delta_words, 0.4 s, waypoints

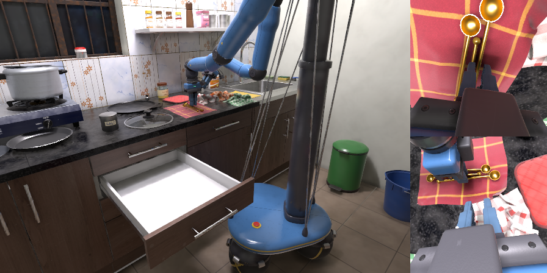R -24 270 1536, -51 73 -45, -66 0 75, 19. L -84 354 1430, 0 100 0, 81 0 58, 13. Base. Camera 1182, -1 37 93, 100 4 0

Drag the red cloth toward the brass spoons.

R right 0 L right 21 up 20 near 13 tipaway 2 tipleft 2 open 15 B500500500
